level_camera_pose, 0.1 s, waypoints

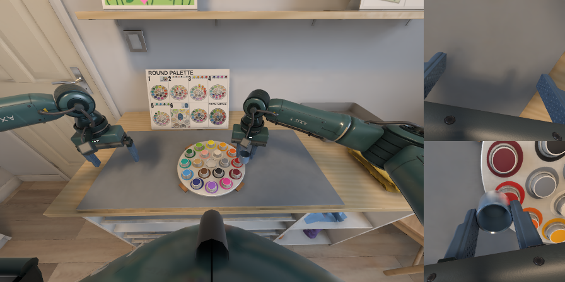R 122 398 349, 0 100 -1, -99 0 17, 38. L -310 360 293, -1 100 -1, -98 -1 -17, 110. Base. Head 0 43. Camera 1307, 0 68 73, 100 0 0
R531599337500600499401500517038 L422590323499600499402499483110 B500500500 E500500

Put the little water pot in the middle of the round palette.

R515600339500600500401500517028 L422590323499600499402499481110 E499500
